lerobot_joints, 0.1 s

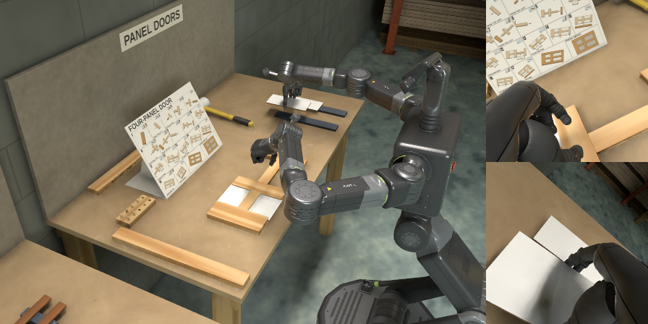R joints 96 28 -98 35 60 -92 95, 650 -443 81, 0 -1 -100, 4 -100 1, 87, tips 15 -3 125, 24 98 126, 6 98 125, -10 41 57, -22 41 51. L joints 96 49 -85 113 66 -67 73, 514 124 134, 1 -29 -96, -100 1 -1, 17, tips 15 -24 124, 15 -69 125, 6 -43 74, -10 -41 66, -22 -39 59. Torso joints 271. Base. Camera -36 1428 1100, 36 -74 -57, -89 -45 1
{"right_j1.pos": 96.5, "right_j2.pos": 27.5, "right_j3.pos": -97.9, "right_j4.pos": 35.2, "right_j5.pos": 59.7, "right_j6.pos": -92.1, "right_j7.pos": 95.1, "right_grip.pos": 90, "right_thumb_x.pos": 15.0, "right_thumb_y.pos": -3.4, "right_thumb_z.pos": 124.7, "right_index_x.pos": 23.7, "right_index_y.pos": 98.1, "right_index_z.pos": 125.7, "right_middle_x.pos": 6.4, "right_middle_y.pos": 98.2, "right_middle_z.pos": 125.3, "right_ring_x.pos": -9.9, "right_ring_y.pos": 41.4, "right_ring_z.pos": 56.5, "right_little_x.pos": -21.6, "right_little_y.pos": 41.5, "right_little_z.pos": 51.4, "left_j1.pos": 96.3, "left_j2.pos": 49.0, "left_j3.pos": -84.8, "left_j4.pos": 112.7, "left_j5.pos": 65.8, "left_j6.pos": -66.7, "left_j7.pos": 73.4, "left_grip.pos": 17, "left_thumb_x.pos": 14.6, "left_thumb_y.pos": -24.4, "left_thumb_z.pos": 124.2, "left_index_x.pos": 15.2, "left_index_y.pos": -69.1, "left_index_z.pos": 124.9, "left_middle_x.pos": 5.8, "left_middle_y.pos": -43.0, "left_middle_z.pos": 73.9, "left_ring_x.pos": -9.7, "left_ring_y.pos": -40.6, "left_ring_z.pos": 65.5, "left_little_x.pos": -21.7, "left_little_y.pos": -38.9, "left_little_z.pos": 59.2, "t1.pos": 270.6, "forward.pos": 0.0, "left.pos": 0.0, "turn_left.pos": 0.0}

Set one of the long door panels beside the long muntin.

{"right_j1.pos": 96.8, "right_j2.pos": 29.4, "right_j3.pos": -98.0, "right_j4.pos": 40.4, "right_j5.pos": 59.3, "right_j6.pos": -93.2, "right_j7.pos": 97.2, "right_grip.pos": 74, "right_thumb_x.pos": 15.1, "right_thumb_y.pos": 10.7, "right_thumb_z.pos": 126.1, "right_index_x.pos": 23.6, "right_index_y.pos": 91.7, "right_index_z.pos": 126.8, "right_middle_x.pos": 6.3, "right_middle_y.pos": 90.4, "right_middle_z.pos": 125.4, "right_ring_x.pos": -10.7, "right_ring_y.pos": 42.2, "right_ring_z.pos": 55.9, "right_little_x.pos": -21.3, "right_little_y.pos": 41.5, "right_little_z.pos": 51.3, "left_j1.pos": 96.3, "left_j2.pos": 49.0, "left_j3.pos": -84.8, "left_j4.pos": 112.7, "left_j5.pos": 65.8, "left_j6.pos": -66.7, "left_j7.pos": 73.4, "left_grip.pos": 17, "left_thumb_x.pos": 14.7, "left_thumb_y.pos": -24.2, "left_thumb_z.pos": 124.3, "left_index_x.pos": 15.1, "left_index_y.pos": -68.9, "left_index_z.pos": 124.8, "left_middle_x.pos": 5.7, "left_middle_y.pos": -43.2, "left_middle_z.pos": 74.2, "left_ring_x.pos": -9.7, "left_ring_y.pos": -40.6, "left_ring_z.pos": 65.6, "left_little_x.pos": -21.4, "left_little_y.pos": -38.9, "left_little_z.pos": 59.1, "t1.pos": 270.7, "forward.pos": 0.0, "left.pos": 0.0, "turn_left.pos": 0.0}
